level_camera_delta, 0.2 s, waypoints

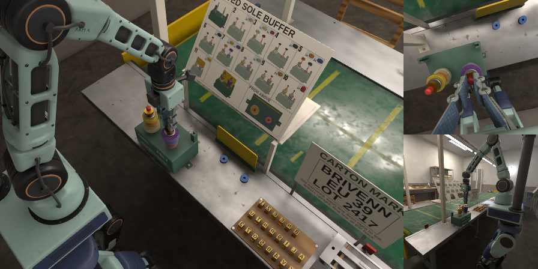R -100 847 628, 0 100 1, 71 0 -71, 14. Base. Camera 1060, 0 82 57, 100 0 0

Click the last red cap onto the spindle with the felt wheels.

R500500500500500500514 B501499500
